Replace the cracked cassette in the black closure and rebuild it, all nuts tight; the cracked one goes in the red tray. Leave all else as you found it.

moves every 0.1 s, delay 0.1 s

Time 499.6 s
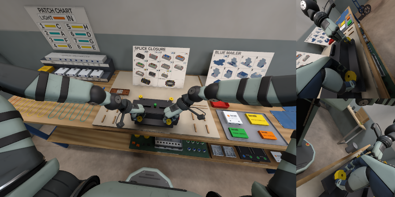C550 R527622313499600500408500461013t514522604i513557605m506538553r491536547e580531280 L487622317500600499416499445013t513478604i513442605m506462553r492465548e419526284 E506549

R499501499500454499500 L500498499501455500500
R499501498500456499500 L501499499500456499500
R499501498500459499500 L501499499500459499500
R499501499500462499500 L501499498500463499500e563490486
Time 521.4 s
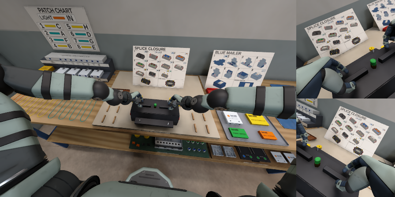C550 R529617334455589504510500600014t513521604i513558605m505537562r492534555e597536272 L489617337545589495490500401016t513481604i513440605m505464562r492466556e413535288 E506549

R500505498t500503500i500497500m501500500r500500499 Lt500500501i500501500r499500500
Rt500508499i500492499m500500498r500500498 L500501499t500499500i500501500
Rt501513497i502487497m500500497 Lt500494499i500505499m500500499r500500499
Rt500496501i500504501m500500501r500500501 Lt500501500i500500501m500500501r501500500
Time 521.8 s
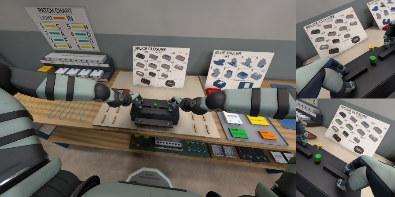C550 R529618333455589504510500600004t513527603i514551604m505537560r492534554e597537273 L489619337545589495490500401012t513478604i513442605m505464562r491466555e413536289 E506549

Rt500496501i499505501m500500502 Lt500500501i500499501
Rt500505499i500496499m500500501r500500501 Lt500498501i500501501r500500501
Rt501518494i502483494m500500497r500500498 Lt500496500i500505500
Rt502523491i503477491m500500497 Lt500494500i500506500
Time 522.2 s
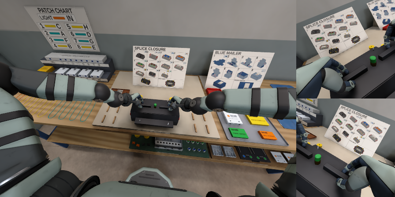C550 R529618333455589504510500600003t513528603i514550604m505537561r492534555e597537273 L489619337545589495490500401009t513475605i513444606m505464562r492466556e413536289 E506549

Ri503482492m500500497r500500497 Lt500494500i500506500
Rt502520492i501481492m500500497 Li500506500
Rr500500498 Lt500500499i500506500
Ri496482491m500500497r500500498 Lt501493498i501507498
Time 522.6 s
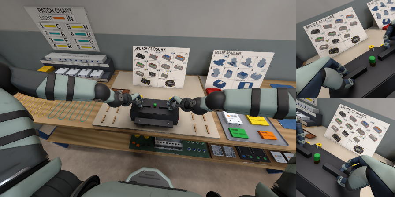C550 R529618333455589504510500599002t513529603i515549604m505537557r492534552e596537273 L489618337545589495490500401004t513473605i513449606m505464563r492466556e413536289 E506549

Rt503520491r500500498 Lt502483494i503515494m500500498r500500498
Lt503474490i505522489m500500497
Ri503482492m500500498r500501498 Lt503473488i505524488r500500497
R501500499 Li505524488m500500497
